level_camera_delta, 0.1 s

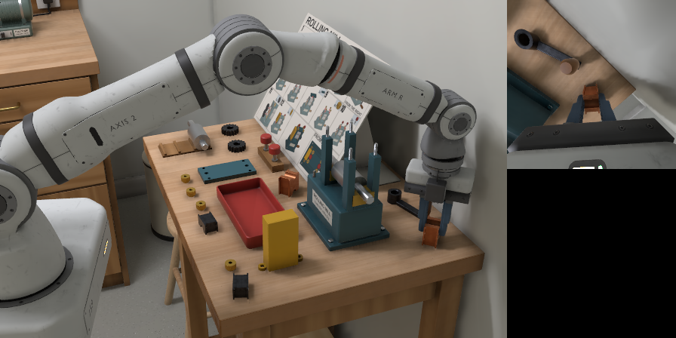R 312 668 950, 0 100 0, 91 0 -41, 26. Base. Camera 1551, -1 49 87, 100 3 0

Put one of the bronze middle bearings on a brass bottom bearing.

R500496500500500500474 B500500500
